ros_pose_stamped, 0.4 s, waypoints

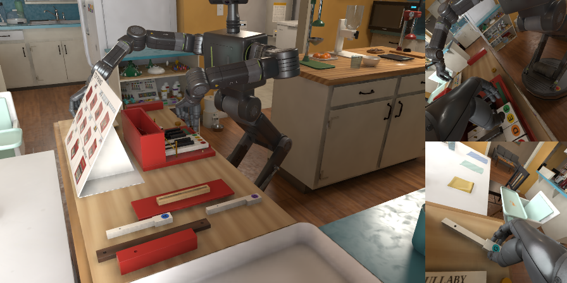R 690 -248 890, 10 14 -98, 82 -58 0, 18, tips 16 29 126, 22 62 126, 3 63 125, -10 40 66, -21 39 60. L 455 252 946, -4 0 -100, 26 96 -1, 31, tips 15 -24 124, 24 -70 126, 6 -70 125, -10 -40 66, -21 -39 59. Base. Camera 1155 1173 1416, -59 -69 -42, -76 65 1
right_pose: {position: {x: 0.6898, y: -0.2482, z: 0.8905}, orientation: {x: -0.885, y: -0.458, z: -0.079, w: 0.041}}
right_gripper: {position: 0.0185}
right_thumb: {thumb_x: 0.0158, thumb_y: 0.0291, thumb_z: 0.1257}
right_index: {index_x: 0.0221, index_y: 0.0624, index_z: 0.1256}
right_middle: {middle_x: 0.0034, middle_y: 0.0627, middle_z: 0.1252}
right_ring: {ring_x: -0.0096, ring_y: 0.0402, ring_z: 0.0658}
right_little: {little_x: -0.0206, little_y: 0.0390, little_z: 0.0596}
left_pose: {position: {x: 0.4545, y: 0.2524, z: 0.9460}, orientation: {x: -0.133, y: -0.991, z: 0.001, w: 0.022}}
left_gripper: {position: 0.0307}
left_thumb: {thumb_x: 0.0149, thumb_y: -0.0238, thumb_z: 0.1243}
left_index: {index_x: 0.0238, index_y: -0.0695, index_z: 0.1257}
left_middle: {middle_x: 0.0063, middle_y: -0.0696, middle_z: 0.1254}
left_ring: {ring_x: -0.0101, ring_y: -0.0403, ring_z: 0.0662}
left_little: {little_x: -0.0210, little_y: -0.0386, little_z: 0.0594}
base: {forward: 0.0000, left: 0.0000, turn_left: 0.000}

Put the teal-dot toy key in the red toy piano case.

right_pose: {position: {x: 0.6593, y: -0.2327, z: 0.9424}, orientation: {x: -0.885, y: -0.458, z: -0.079, w: 0.040}}
right_gripper: {position: 0.0035}
right_thumb: {thumb_x: 0.0176, thumb_y: 0.0534, thumb_z: 0.1184}
right_index: {index_x: 0.0209, index_y: 0.0475, index_z: 0.1205}
right_middle: {middle_x: 0.0038, middle_y: 0.0557, middle_z: 0.1223}
right_ring: {ring_x: -0.0096, ring_y: 0.0402, ring_z: 0.0655}
right_little: {little_x: -0.0211, little_y: 0.0389, little_z: 0.0600}
left_pose: {position: {x: 0.4547, y: 0.2524, z: 0.9754}, orientation: {x: -0.133, y: -0.991, z: 0.001, w: 0.022}}
left_gripper: {position: 0.0310}
left_thumb: {thumb_x: 0.0147, thumb_y: -0.0238, thumb_z: 0.1243}
left_index: {index_x: 0.0231, index_y: -0.0695, index_z: 0.1258}
left_middle: {middle_x: 0.0063, middle_y: -0.0697, middle_z: 0.1255}
left_ring: {ring_x: -0.0102, ring_y: -0.0407, ring_z: 0.0660}
left_little: {little_x: -0.0207, little_y: -0.0386, little_z: 0.0593}
base: {forward: 0.0000, left: 0.0002, turn_left: 0.000}
